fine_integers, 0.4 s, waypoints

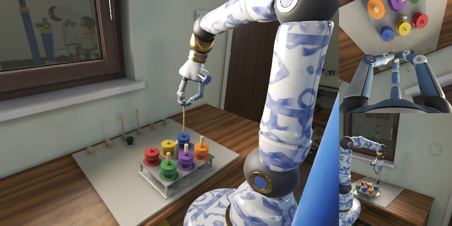R 415 -75 250, 16 17 -97, 73 64 23, 7, tips 0 -11 145, 10 5 146, -10 6 146. Base. Camera -76 410 522, 69 -59 -42, -65 -76 0
41549,-7507,24966,12601,27789,3407,653,0,-1099,14479,966,538,14560,-1019,583,14553,0,0,0

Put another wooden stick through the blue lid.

41638,-7658,14599,12562,27743,3497,1961,0,989,13185,-1921,-1059,12168,1873,-1105,12162,1,3,0
